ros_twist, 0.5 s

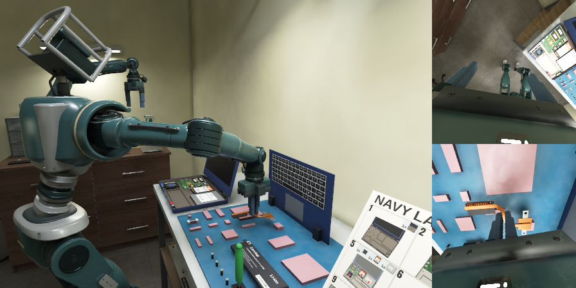R 406 -518 57, 0 -1 -100, 92 -38 1, 7. L 472 249 406, 0 0 -100, 0 -100 0, 110. Base. Camera -335 -930 490, 77 60 -21, 62 -79 -1

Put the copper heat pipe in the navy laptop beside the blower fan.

right_twist: {linear: {x: -0.006, y: 0.257, z: 0.014}, angular: {x: 0.00, y: 0.00, z: 0.00}}
right_gripper: {position: 0.000}
left_twist: {linear: {x: 0.000, y: 0.000, z: 0.000}, angular: {x: 0.00, y: 0.00, z: 0.00}}
left_gripper: {position: 0.110}
cmd_vel: {linear: {x: 0.000, y: 0.000}, angular: {z: 0.000}}
